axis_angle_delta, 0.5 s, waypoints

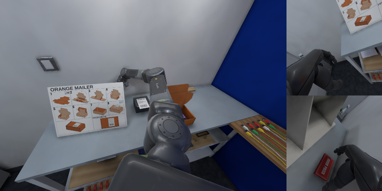R 463 -632 922, 11 -11 -99, 80 60 3, 96, tips 15 -13 122, 24 105 124, 6 106 125, -10 40 67, -22 39 59. L 446 86 981, 15 -10 -98, -81 56 -18, 52, tips 15 -13 124, 24 -80 125, 6 -80 125, -10 -40 66, -21 -39 60. Base. Head -71 36. Camera 34 -85 1415, 25 -76 -60, -95 -33 3

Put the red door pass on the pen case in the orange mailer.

right position: 1.6 0.9 -6.2; rotation: 0.00 -0.22 -0.98 0.5; thumb: 0.0 0.0 0.0; index: 0.0 0.0 0.1; middle: 0.0 0.1 0.0; ring: -0.1 0.0 0.1; little: 0.0 0.0 0.0
left position: 0.0 0.0 0.0; rotation: -0.48 0.88 -0.01 0.1; gripper: 5.3; thumb: 0.0 0.0 0.0; index: 0.0 0.0 0.0; ring: 0.0 0.0 0.0; little: 0.0 -0.1 -0.1
base: 0.0 0.0 0.0
